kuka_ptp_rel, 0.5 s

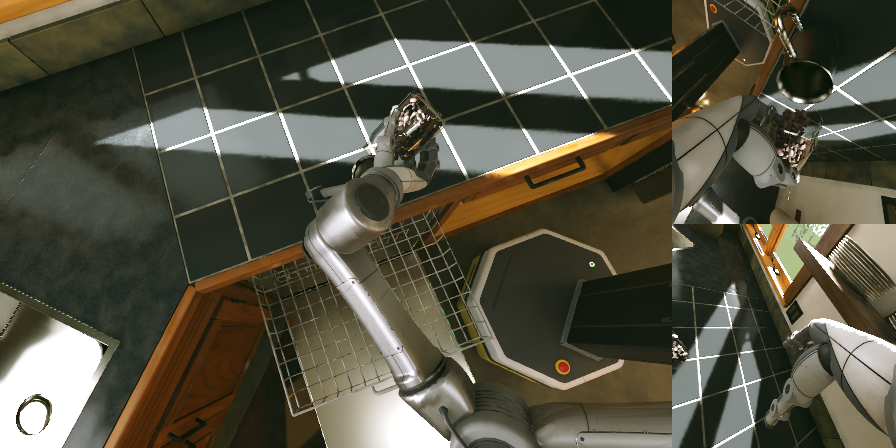R joints 95 62 -48 86 -103 97 -138, 648 -198 1320, 0 0 -100, 100 0 0, 104, tips 9 -10 133, 25 112 135, 7 113 135, -11 113 131. L joints 53 41 -37 74 -65 79 -26, 663 48 1076, 25 -97 -7, 58 9 81, 67, tips 12 -11 134, 26 -92 135, 7 -96 135, -11 -92 132. Torso joints 742. Camera 605 376 1618, 17 -23 -96, -91 -42 -6

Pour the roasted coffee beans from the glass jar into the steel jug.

L: PTP_REL {A1 -2.36, A2 -1.75, A3 2.53, A4 -3.11, A5 5.18, A6 1.17, A7 -2.82}
L: GRIP(52.2)
